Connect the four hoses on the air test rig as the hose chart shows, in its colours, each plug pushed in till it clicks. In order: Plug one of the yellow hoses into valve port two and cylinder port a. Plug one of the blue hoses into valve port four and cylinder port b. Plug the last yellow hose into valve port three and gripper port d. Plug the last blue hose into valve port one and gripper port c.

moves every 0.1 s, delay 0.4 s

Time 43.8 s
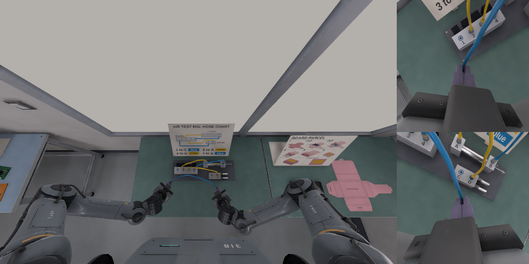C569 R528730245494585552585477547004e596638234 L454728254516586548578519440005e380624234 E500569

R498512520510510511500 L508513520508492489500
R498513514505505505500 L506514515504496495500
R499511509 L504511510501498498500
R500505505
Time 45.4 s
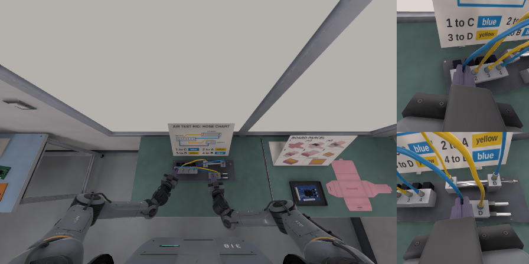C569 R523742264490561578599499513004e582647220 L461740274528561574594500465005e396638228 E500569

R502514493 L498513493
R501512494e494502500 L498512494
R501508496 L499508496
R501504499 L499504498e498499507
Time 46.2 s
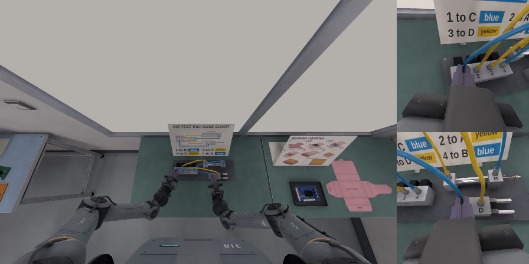C569 R523745263490560580599500513005e579648218 L460743273528559576594500465005e400641226 E500569

hold
hold
hold
hold
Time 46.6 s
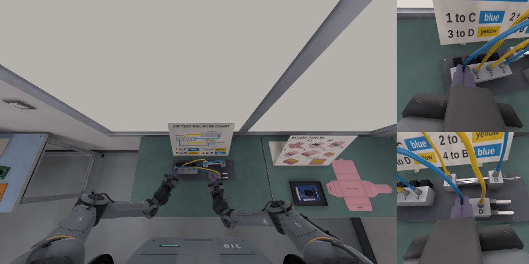C569 R523744264490562578599500513004e581648220 L461742274528561574594500465005e398639228 E500569

hold
hold
R500500501500500500519 L500500502501500500519
hold
L500500501
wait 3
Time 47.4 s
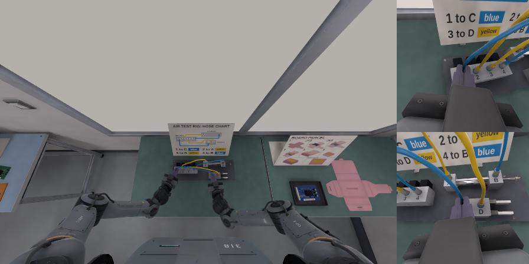C569 R523744264490562578599500513004e581648220 L461742274528561575594500465011e398639228 E500569

R501497493 L498497493
R503492480 L494492482
R504485467 L489485469
R505477459e514498477 L486476461e478490489
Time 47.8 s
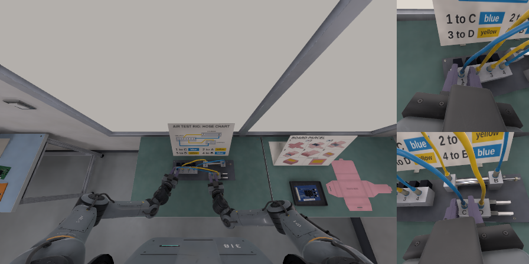C569 R523744264490561578599500513023e581648220 L461742274528560575594500465024e399639228 E500569

R506470457e520496466 L485470459e476487489
R506465458e522494460 L486466461e474485482
R505466465e519492463 L488467466e475485475
R504473475e513493471 L491473475e480487476
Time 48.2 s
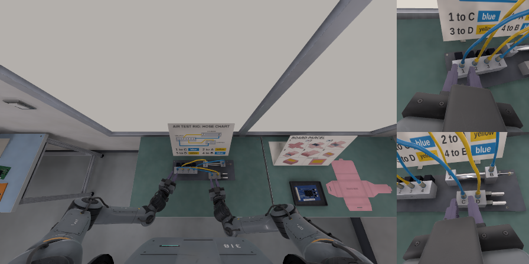C569 R525738251490562578599500513023e586647214 L456735262528561574594500465024e391636224 E500569

R503483486e508495481 L494483487e488491483
R501493495 L498493495
hold
hold
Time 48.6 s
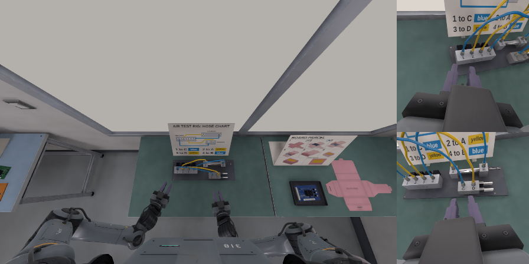C569 R527723235490562578599500513023e594644199 L451721247527561574594500465024e381630215 E500569

hold
hold
hold
L500500499
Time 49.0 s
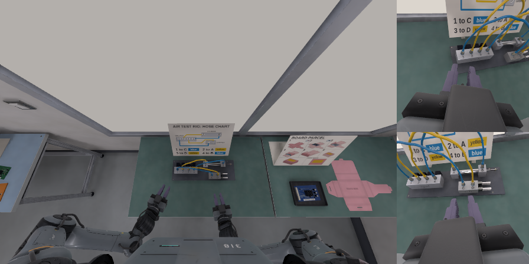C569 R527722234490562578599500513023e595643197 L450720246528561575594500465024e380629213 E500569

hold
hold
hold
hold
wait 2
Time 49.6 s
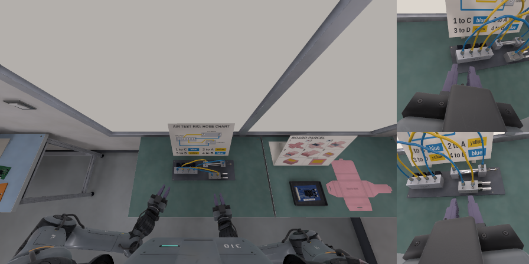C569 R527722234490561578599500513023e595643197 L450720246528561575594500465024e380629213 E500569

hold
hold
hold
hold
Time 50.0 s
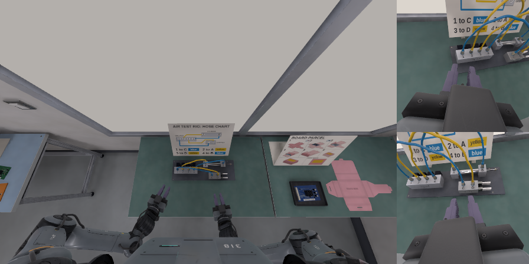C569 R527722234490561578599500513023e595643197 L450720246528561575594500465024e380629213 E500569

hold
hold
hold
hold
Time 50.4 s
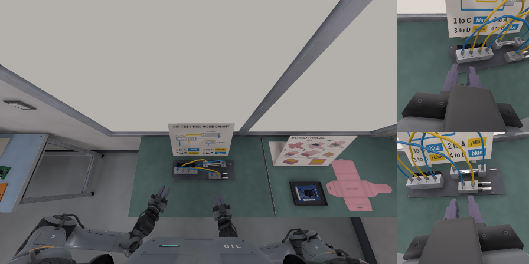C569 R527722234490561578599500513023e595643197 L450720246528561575594500465024e380629213 E500569

done
